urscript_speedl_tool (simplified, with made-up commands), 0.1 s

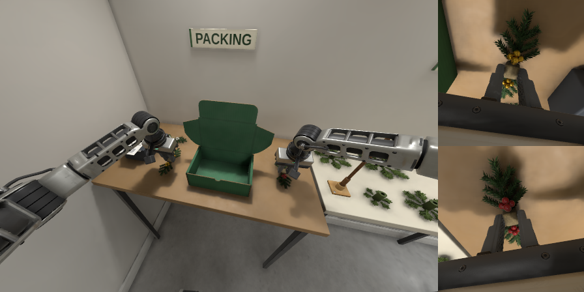R 262 467 374, 3 98 22, -99 0 17, 21. L -207 447 421, 7 97 22, -97 1 24, 21. Base. Head 3 42. Camera 499, 0 67 74, 100 0 0

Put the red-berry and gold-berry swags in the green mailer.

right: speedl(in_tool([0.010, 0.007, -0.067, 0.08, -0.01, 0.33]), a=5)
right: rq_move(213)
left: speedl(in_tool([0.017, -0.102, -0.177, 0.14, -0.02, 1.24]), a=5)
left: rq_move(213)
set_base([0.000, 0.000, 0.00])
set_head([0.00, 0.00])
